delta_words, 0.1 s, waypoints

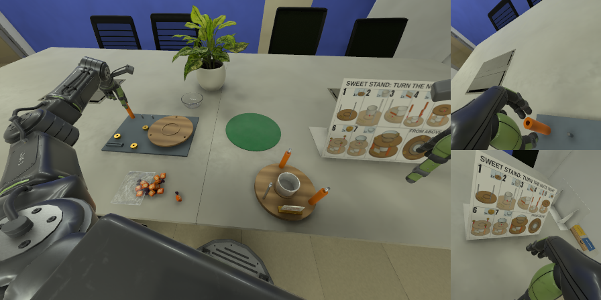R 439 280 193, 0 100 0, 77 0 64, 96, tips 15 -12 123, 21 106 124, 4 106 125, -13 107 122, -28 104 102. L -486 417 635, -1 100 -1, 52 0 -85, 31, tips 15 -24 124, 23 -70 125, 6 -70 125, -10 -40 66, -21 -39 59. Base. Head 20 50. Camera 510, 0 77 64, 100 0 0

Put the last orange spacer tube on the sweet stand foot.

R left 1 near 1 tipaway 0t500500500 L down 3 tipaway 0 open 1t500500500i500500500m500501500r500500500l500500499 B500500500 E500498
